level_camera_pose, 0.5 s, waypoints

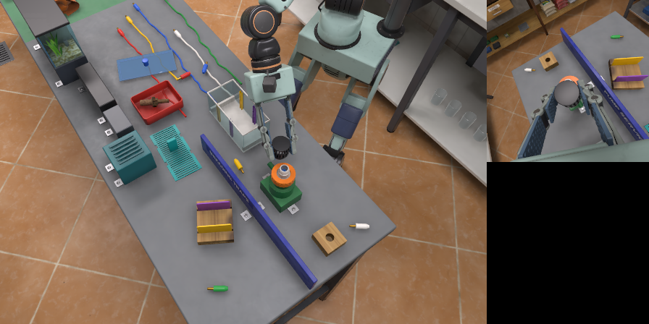R 80 781 494, 19 78 -60, -95 0 -30, 40. Base. Camera 963, -1 86 50, 100 1 0
R520695373519578440405500470040 B500500500

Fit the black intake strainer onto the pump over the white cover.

R522696365519578440404500470029
